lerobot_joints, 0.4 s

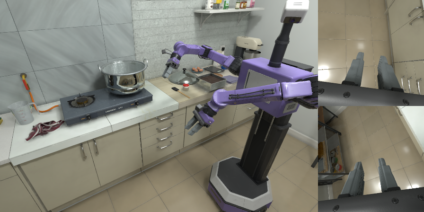R joints 128 75 69 104 80 68 20, 589 -329 352, 64 28 -71, -1 -93 -38, 30. L joints 125 27 50 94 77 45 58, 645 91 229, 59 -19 -79, -7 -98 18, 30. Torso joints 751. Base. Camera 1035 670 779, -32 -80 -52, -93 38 -1
{"right_j1.pos": 127.5, "right_j2.pos": 74.7, "right_j3.pos": 69.0, "right_j4.pos": 103.9, "right_j5.pos": 80.0, "right_j6.pos": 68.5, "right_j7.pos": 19.7, "right_grip.pos": 32, "left_j1.pos": 124.6, "left_j2.pos": 26.8, "left_j3.pos": 49.6, "left_j4.pos": 94.4, "left_j5.pos": 77.5, "left_j6.pos": 45.4, "left_j7.pos": 57.5, "left_grip.pos": 31, "t1.pos": 751.4, "forward.pos": 0.0, "left.pos": 0.0, "turn_left.pos": 0.0}

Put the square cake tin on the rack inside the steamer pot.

{"right_j1.pos": 127.3, "right_j2.pos": 74.3, "right_j3.pos": 69.0, "right_j4.pos": 103.5, "right_j5.pos": 80.1, "right_j6.pos": 68.4, "right_j7.pos": 19.7, "right_grip.pos": 32, "left_j1.pos": 124.3, "left_j2.pos": 26.7, "left_j3.pos": 49.7, "left_j4.pos": 93.9, "left_j5.pos": 77.7, "left_j6.pos": 45.3, "left_j7.pos": 57.1, "left_grip.pos": 31, "t1.pos": 751.3, "forward.pos": -92.5, "left.pos": 4.0, "turn_left.pos": -5.2}
